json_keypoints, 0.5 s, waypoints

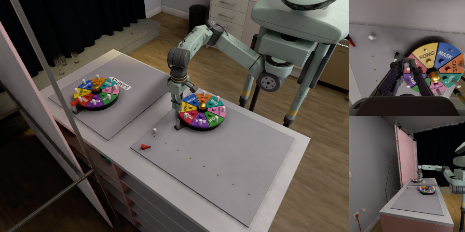R 614 -270 117, 1 -1 -100, -100 -8 -1, 11. Base. Camera 1236 188 855, -55 -42 -72, -60 80 -1
{"arm": {"points": [613.1, -269.3, 237.4, 629.7, -268.8, 117.5, 598.3, -271.3, 117.3]}, "base": [0.0, 0.0, 0.000]}

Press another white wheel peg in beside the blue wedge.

{"arm": {"points": [503.2, -294.4, 240.4, 513.1, -293.5, 120.3, 493.2, -295.2, 120.4]}, "base": [0.0, -0.1, 0.000]}
